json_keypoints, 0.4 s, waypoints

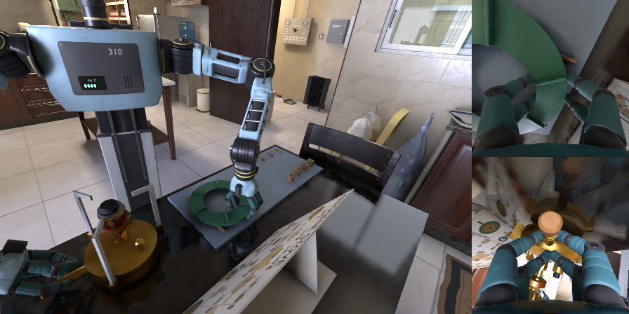R 494 -131 818, -5 78 -63, -88 -33 -34, 14, tips 18 -16 130, 19 14 130, -19 5 130, -19 -5 130. L 433 334 793, 4 2 -100, 80 60 4, 43, tips 19 30 131, 19 -29 131, -19 -29 131, -19 30 131. Base. Camera 892 78 1302, -78 37 -51, 40 92 5
{"right": {"points": [500.1, -224.2, 893.5, 509.0, -125.3, 824.0, 478.6, -136.8, 812.4], "thumb": [18.2, -16.3, 130.3], "index": [18.6, 14.4, 130.2], "middle": [-18.6, 5.3, 130.1], "ring": [-18.6, -4.9, 130.3]}, "left": {"points": [428.3, 331.4, 913.3, 457.7, 353.3, 794.7, 407.5, 315.2, 792.0], "thumb": [18.5, 30.1, 130.6], "index": [18.6, -29.2, 130.8], "middle": [-18.6, -29.4, 130.8], "ring": [-18.6, 29.7, 130.9]}, "base": [0.0, 0.0, 0.000]}

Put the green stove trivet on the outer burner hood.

{"right": {"points": [500.0, -224.3, 893.6, 502.5, -127.8, 821.7, 484.9, -134.4, 814.9], "thumb": [18.0, -3.3, 125.3], "index": [19.6, -6.7, 120.2], "middle": [-18.6, -16.0, 117.9], "ring": [-18.6, 16.7, 117.9]}, "left": {"points": [428.4, 331.7, 913.8, 455.9, 351.7, 795.2, 409.9, 317.3, 792.7], "thumb": [18.5, 27.9, 130.1], "index": [18.6, -23.5, 130.3], "middle": [-18.6, -22.5, 129.9], "ring": [-18.6, 23.2, 130.3]}, "base": [-0.1, -0.1, 0.000]}
